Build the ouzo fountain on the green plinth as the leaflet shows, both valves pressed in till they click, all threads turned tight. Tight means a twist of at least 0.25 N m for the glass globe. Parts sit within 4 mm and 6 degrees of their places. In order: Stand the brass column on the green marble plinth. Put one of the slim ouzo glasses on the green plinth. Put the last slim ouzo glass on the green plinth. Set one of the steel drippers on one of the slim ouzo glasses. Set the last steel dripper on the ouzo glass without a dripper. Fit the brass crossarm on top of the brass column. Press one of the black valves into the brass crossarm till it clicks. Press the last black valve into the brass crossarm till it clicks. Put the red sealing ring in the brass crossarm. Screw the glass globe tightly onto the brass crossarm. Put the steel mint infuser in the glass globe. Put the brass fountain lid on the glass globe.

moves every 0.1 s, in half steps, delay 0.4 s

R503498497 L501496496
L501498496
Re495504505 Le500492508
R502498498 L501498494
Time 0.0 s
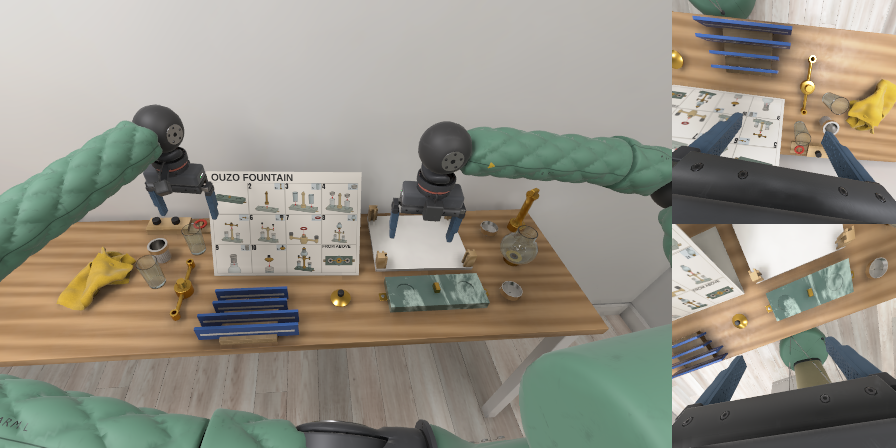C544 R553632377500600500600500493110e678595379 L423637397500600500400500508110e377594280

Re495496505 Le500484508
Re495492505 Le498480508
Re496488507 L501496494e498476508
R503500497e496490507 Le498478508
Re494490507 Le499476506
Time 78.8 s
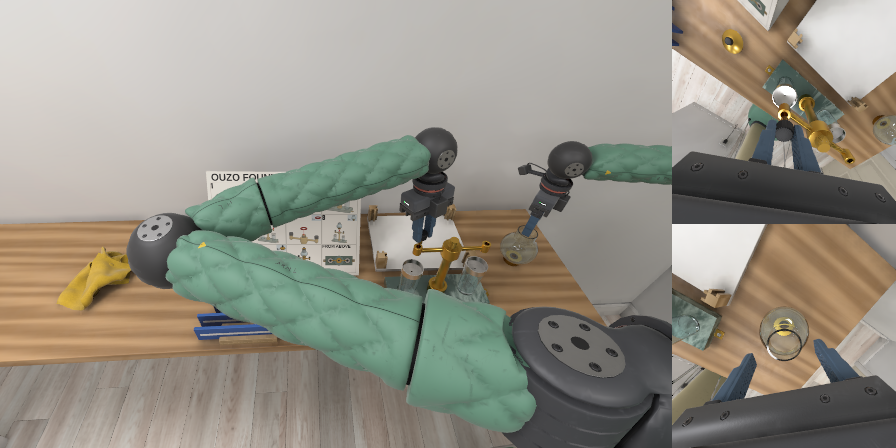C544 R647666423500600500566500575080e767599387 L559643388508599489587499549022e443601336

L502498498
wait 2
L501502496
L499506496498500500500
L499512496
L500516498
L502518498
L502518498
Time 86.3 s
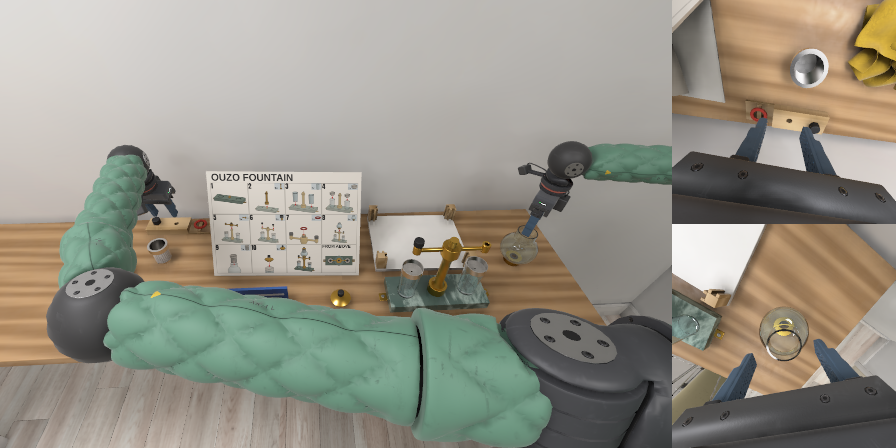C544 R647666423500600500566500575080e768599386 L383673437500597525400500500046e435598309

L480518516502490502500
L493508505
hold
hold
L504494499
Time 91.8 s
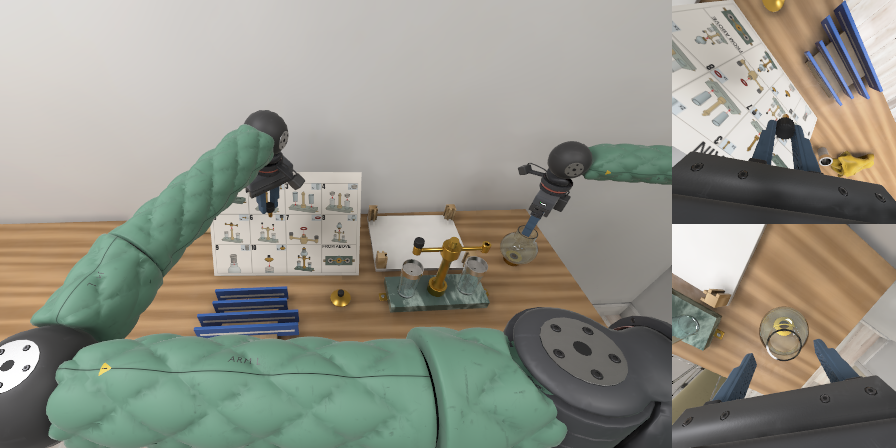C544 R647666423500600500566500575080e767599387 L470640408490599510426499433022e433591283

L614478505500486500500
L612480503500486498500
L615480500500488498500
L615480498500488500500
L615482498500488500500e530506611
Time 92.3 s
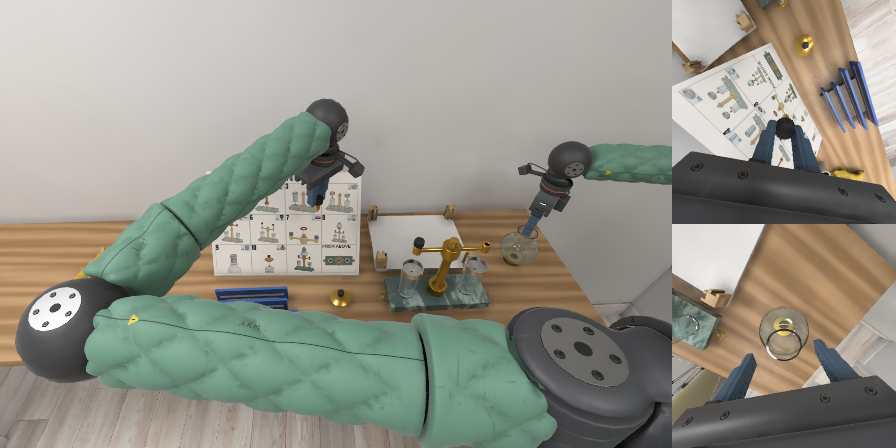C544 R647666423500600500566500575080e767599387 L502634410489599508436499424022e434593305

L614482495500488500500e534500610
L611482490500488500500
L614486485500488500500
L613488481500488498500
L614490477500488498500e558500607
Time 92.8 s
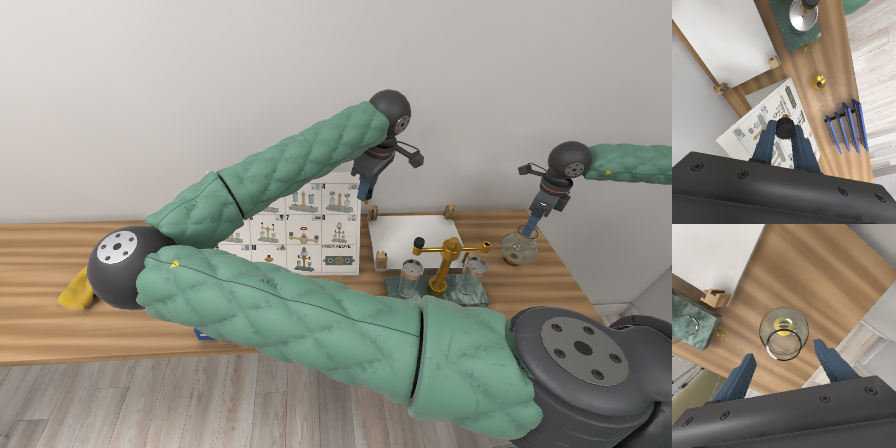C544 R647666423500600500566500575080e767599387 L528630410488599508444500417022e439595326

L613492472500490500500e564498607
L611494470500490500500e570500606
Re497506503 L612500466500490498500e572486598
L611506464498490498500e572472590
L607516461498492500500e577462587
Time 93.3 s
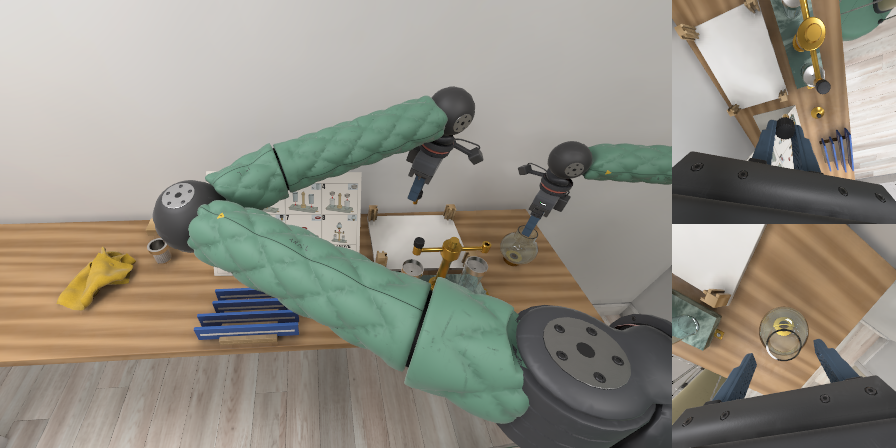C544 R647666423500600500566500575080e767599387 L557627407488599507453500412022e451594352

L600528459500492500500e574468579
L583542461500492500500e567494567
L560552471e552520549
L537552482500498498500
L517544489
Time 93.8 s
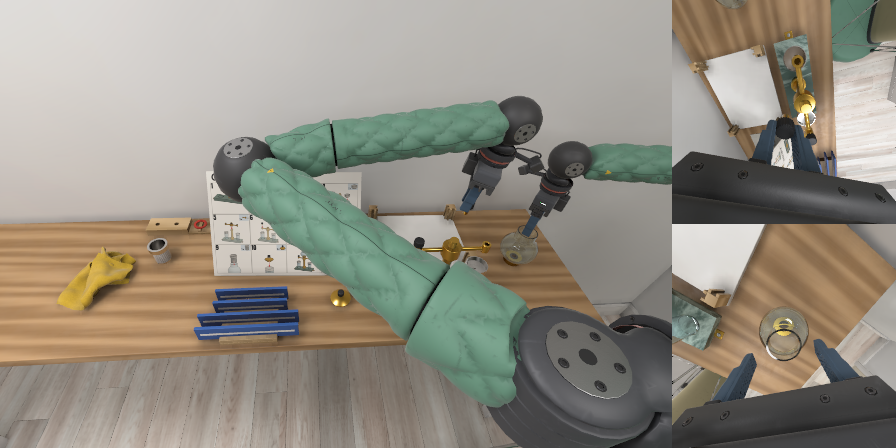C544 R647666423500600500566500575080e767598387 L585629399487599505461499408022e470588377

L506524493
hold
hold
L502498498
hold
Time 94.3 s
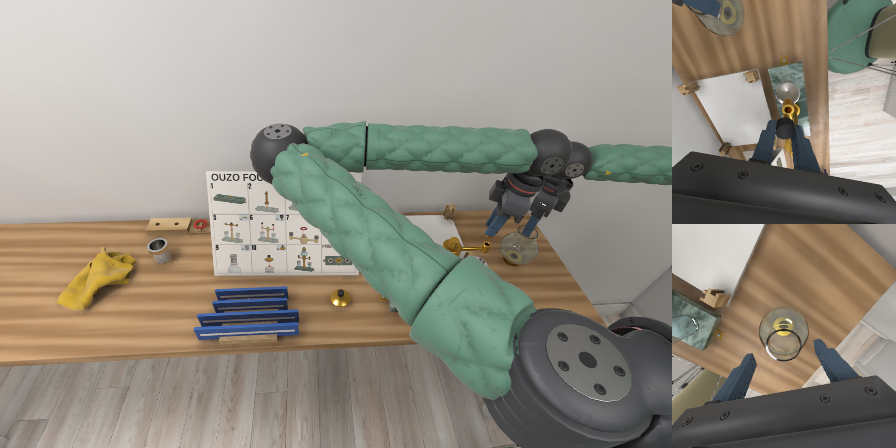C544 R647666423500600500566500575080e767599387 L599642393487599505465500406022e481591388

L503500497
L501504494
L501510494
L501514494
L501518496
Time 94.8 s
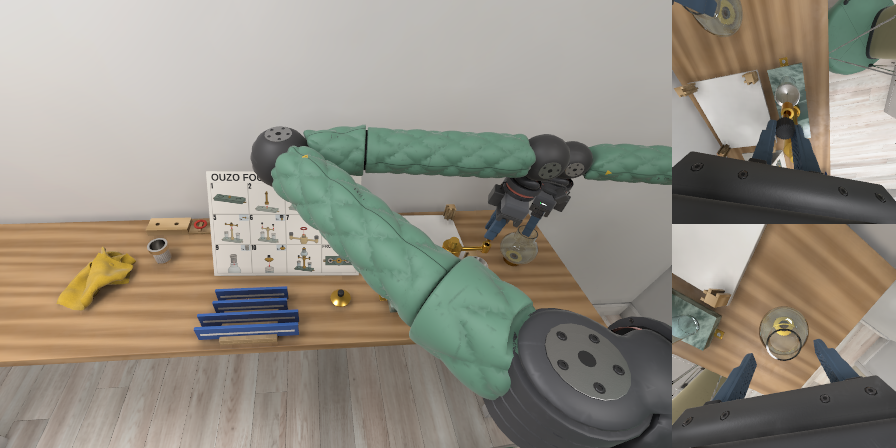C544 R647666423500600500566500575080e767599387 L599643392487599505465500406022e481591388

L501518496
L500518498
L502518498
L502520498
L500522498
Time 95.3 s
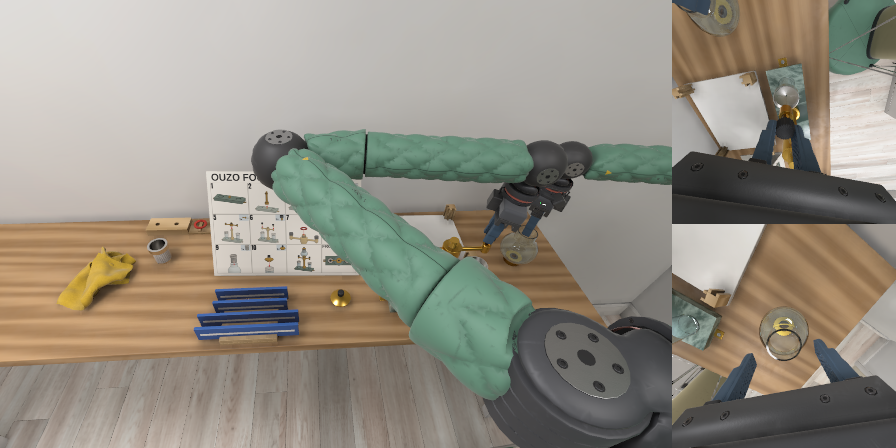C544 R647666423500600500566500575080e767599387 L599647392487599505465500406022e481593388

L498526498
L497528497
L496522499
hold
hold
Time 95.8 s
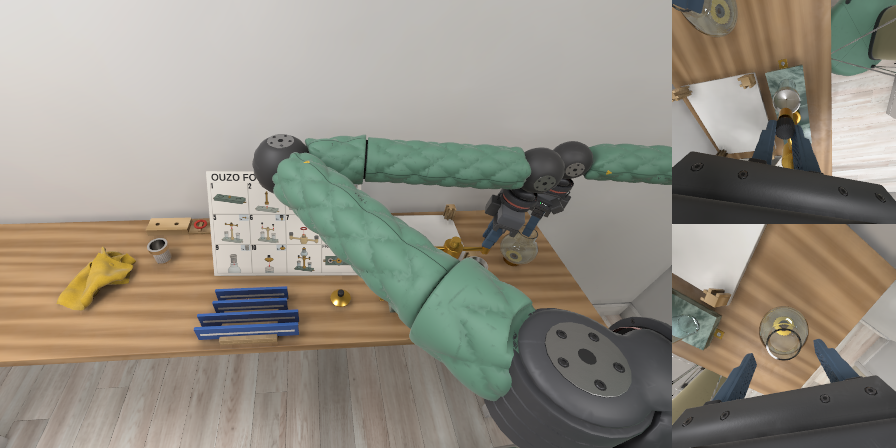C544 R647666423500600500566500575080e767599387 L600650392488599505465500406022e481596388

hold
L492508498
L492498498
L495492497
L498488498500498502514
L501488496
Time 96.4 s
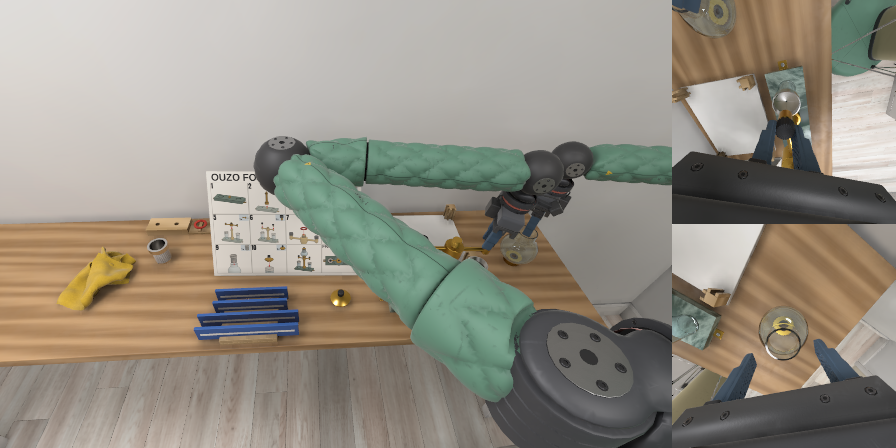C544 R647666423500600500566500575080e767599387 L600651392488599505464500407022e481597388

hold
hold
L502496498
L502484498
L500472500500500500515
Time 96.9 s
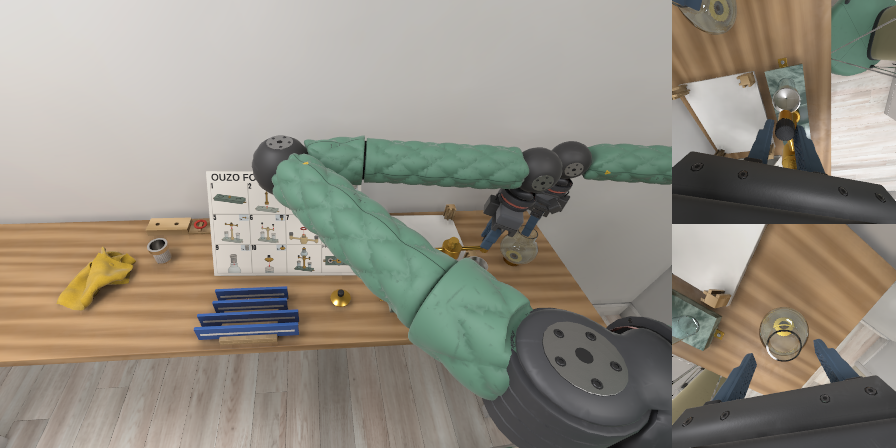C544 R647666423500600500566500575080e767599387 L599650392487599504465499406036e481596388

L489462502e490476490
Re497508503 L476458507e476478480
L451456516e454486459
L427456522e434486438
L405464528
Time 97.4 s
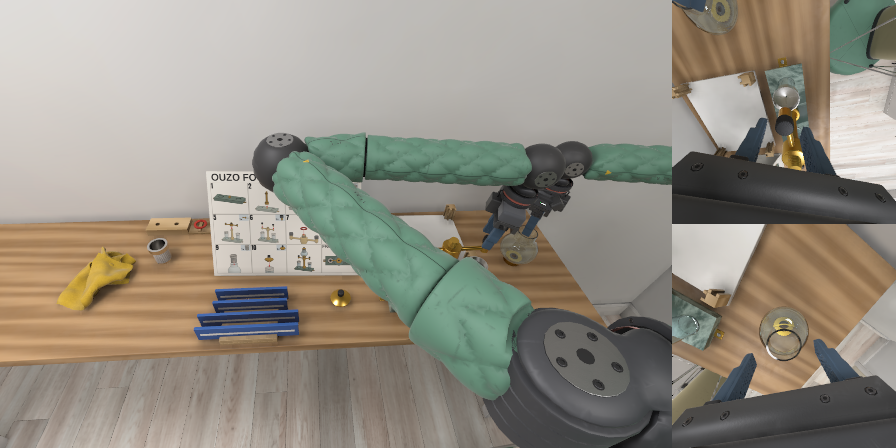C544 R647666423500600500566500575080e767599387 L599647392487599504465499406051e481594388

L400462533
L395464536
L395468536
L395470536
L395472536e452500421
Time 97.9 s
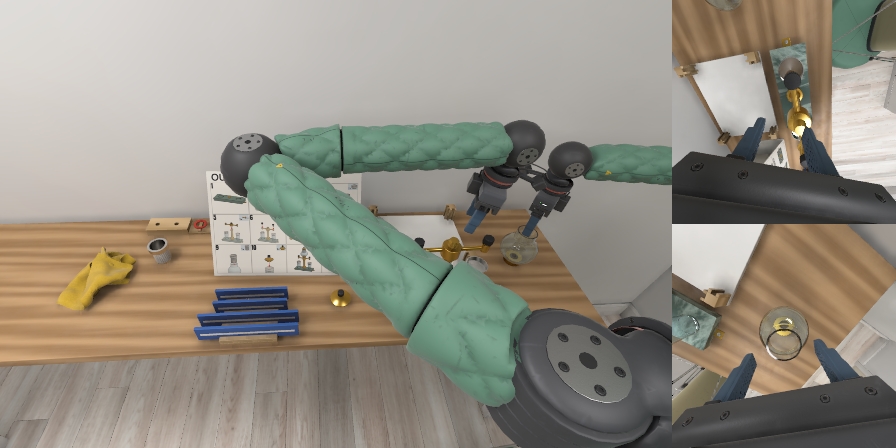C544 R647666423500600500566500575080e767599387 L585637397487599504465499406051e468589375

L395474536e458498425
L396476534
L394480535
L394482535502502500500
L391482537502508502500
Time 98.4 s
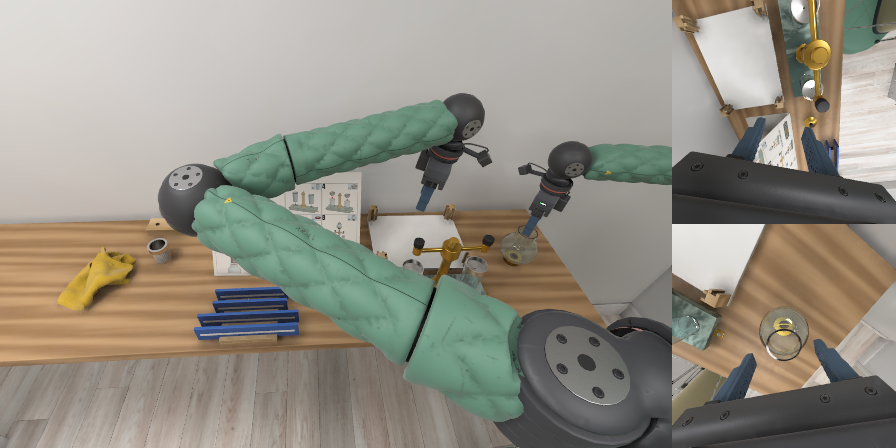C544 R647666423500600500566500575080e767599387 L557630407487599504465499406051e451589351

L392482535502516502500
L393486535502522502500
L395488536502524502500
L393488537502528502500
L394488535502530502500
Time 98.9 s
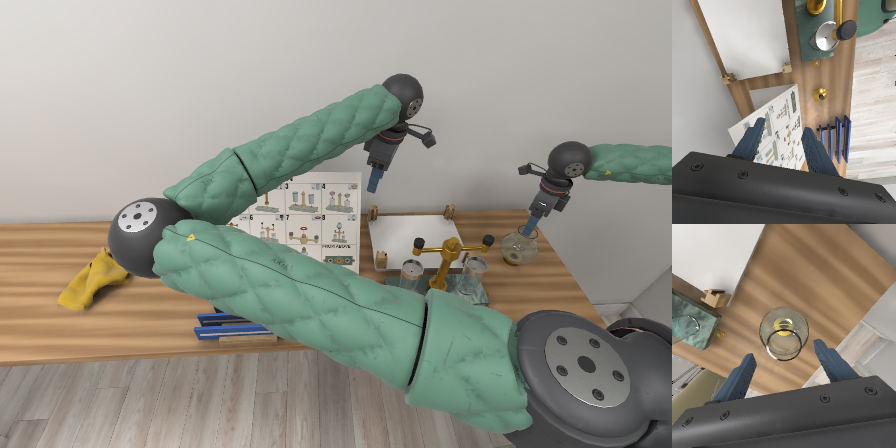C544 R647666423500600500566500575080e767599387 L528625416487599505463500407051e441591332

L392490533502532502500
L392490533502534502500
L392490533503534503500
L392490535503536503500
L392492533502538502500
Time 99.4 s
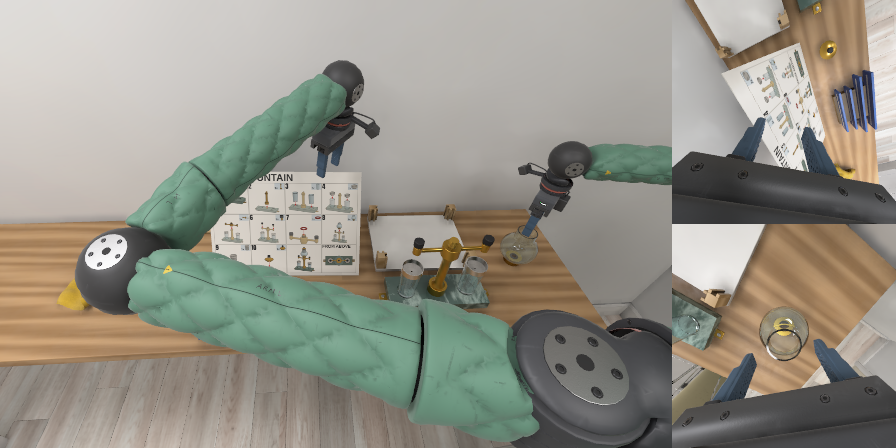C544 R647666423500600500566500575080e767599387 L497622427488599508441500420051e437593317

L394494531502538502500
L392494531503540503500
L393492529504540501500e503496507
L393492527502540500500e505496513
L395494527502540502500e506498520
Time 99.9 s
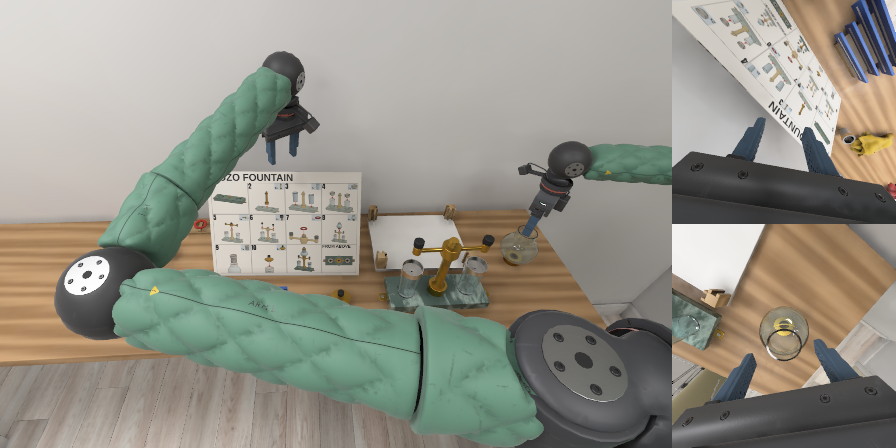C544 R647666423500600500566500575080e767599387 L471621435490599513420500440051e435593311

L396500525503540503500e507500524
L396506525504540501500e508498528
L396518523504540501500
L401530522503540503500
L409550520502540502500
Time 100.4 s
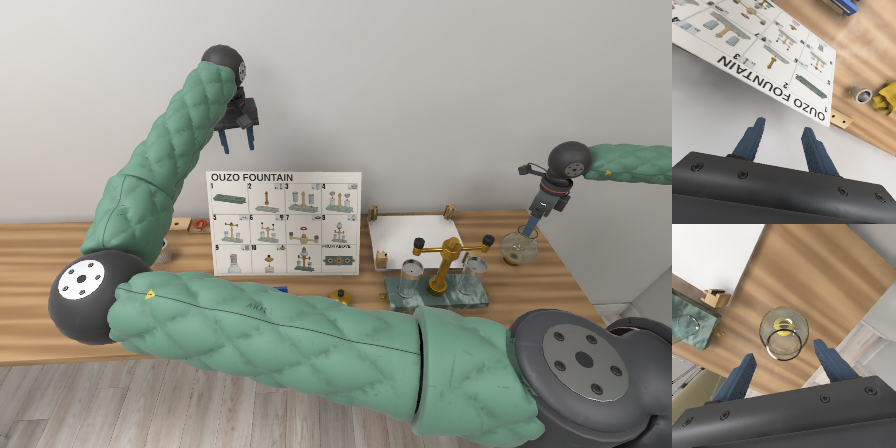C544 R647666423500600500566500575080e767599386 L443621443495599517404500471051e435593310

L420564517502538500500
L431584513502538500500
L446594510504536501500
L462602506504536501500
L470604504502534500500e511518541
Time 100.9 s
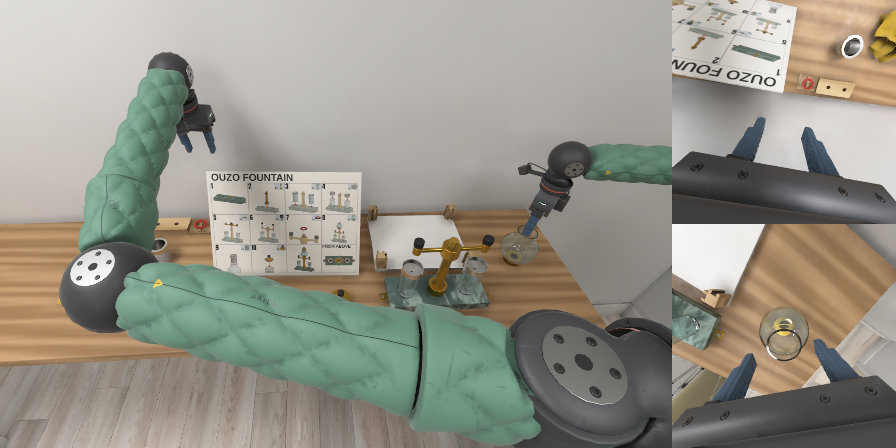C544 R647666423500600500566500575080e768599386 L416628450502598519400500507051e436593315

L479606501502534500500e512516546
L485608503502532500500
L490608500502528500500
L494606499502526500500
L497594497502522500500
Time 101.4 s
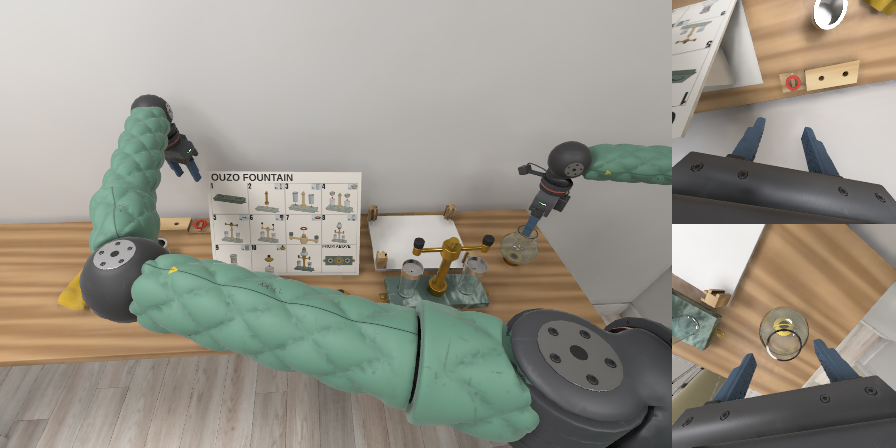C544 R647666423500600500566500575080e768599386 L402653452509598519408500539051e438597320

L499580496500518500500
L503556497500512500500
L503534497500508500500
L501514496
hold
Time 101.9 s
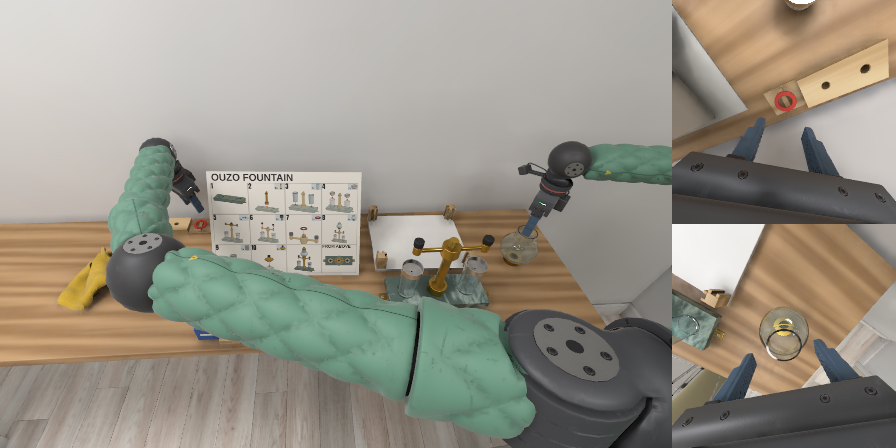C544 R647666423500600500566500575080e768599386 L399682453514597518421500561051e440603327

hold
hold
hold
hold
L504494499
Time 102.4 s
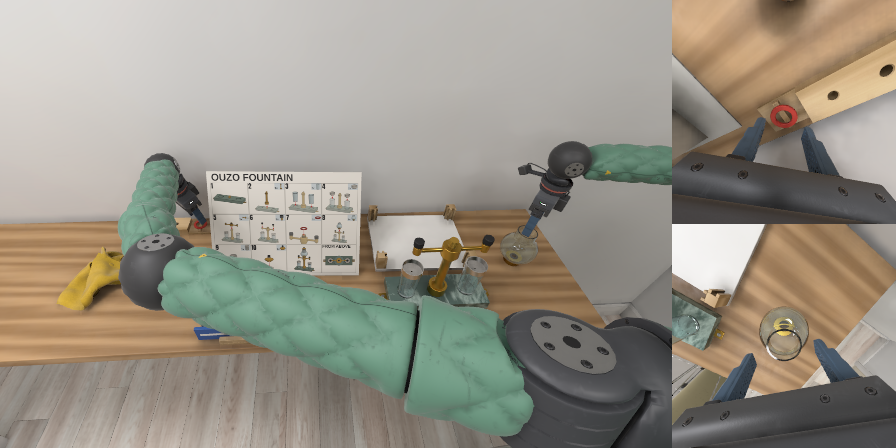C544 R647666423500600500566500575080e768599386 L399692453515597517425500566051e441606330

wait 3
L501508494502500500500
L502522492
L501532494
L503530497500498500488
L502518498
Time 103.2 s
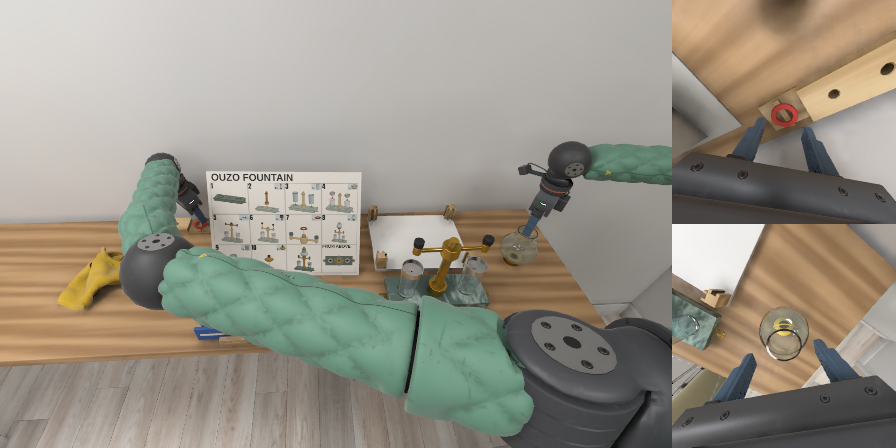C544 R647666423500600500566500575080e768599386 L399692453515597517425500566051e441606330

L501504496
hold
L501496496
hold
hold
